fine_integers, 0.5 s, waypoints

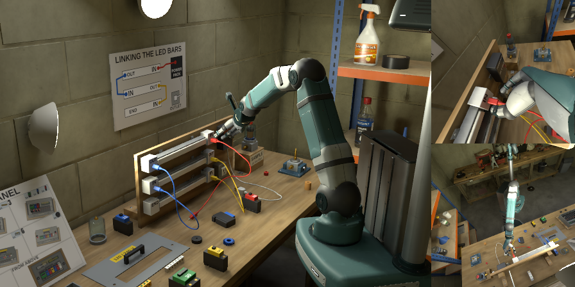R 251 -638 254, 70 -36 -61, -66 -65 -38, 23, tips 15 21 124, 15 73 126, 7 44 74. Base. Camera 581 1018 822, -17 -93 -33, -98 18 0
25057,-63786,25359,-24826,13155,-13746,2274,1515,2054,12424,1510,7300,12553,662,4356,7414,0,0,0

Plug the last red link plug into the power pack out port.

27596,-55404,26131,-25948,11088,-12790,2317,1487,2017,12424,1505,7321,12550,655,4405,7340,7,0,5
